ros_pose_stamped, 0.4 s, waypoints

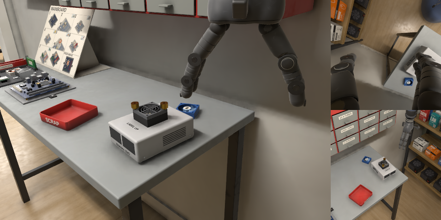R 558 -778 958, 0 0 -100, 0 100 0, 152, tips 0 -92 177, 15 90 178, -15 90 178. Base. Camera 96 -842 1140, 83 36 -43, 38 -92 -5
pose: {position: {x: 0.5581, y: -0.7777, z: 0.9577}, orientation: {x: 0.000, y: -1.000, z: 0.002, w: 0.001}}
gripper: {position: 0.1523}
thumb: {thumb_x: 0.0000, thumb_y: -0.0918, thumb_z: 0.1767}
index: {index_x: 0.0152, index_y: 0.0902, index_z: 0.1782}
middle: {middle_x: -0.0152, middle_y: 0.0902, middle_z: 0.1782}
base: {forward: 0.0000, left: 0.0000, turn_left: 0.000}

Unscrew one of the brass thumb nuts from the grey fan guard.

pose: {position: {x: 0.5585, y: -0.7845, z: 0.9521}, orientation: {x: 0.000, y: -1.000, z: -0.002, w: 0.001}}
index: {index_x: 0.0152, index_y: 0.0901, index_z: 0.1782}
middle: {middle_x: -0.0152, middle_y: 0.0901, middle_z: 0.1782}
base: {forward: -0.0003, left: 0.0030, turn_left: 0.001}
